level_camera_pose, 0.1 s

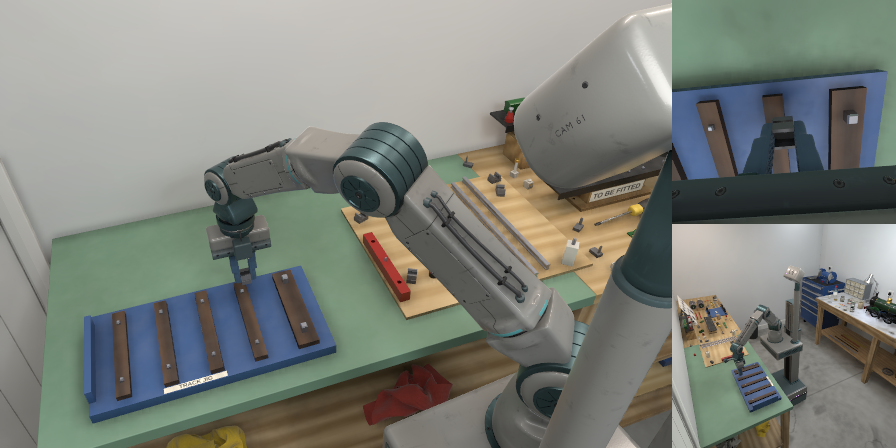R -191 769 795, 0 100 0, 95 0 32, 20. Camera 846, -1 63 78, 100 1 0
R452692449500600500595500532020

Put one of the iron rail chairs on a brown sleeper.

R449693447499600500594501533000
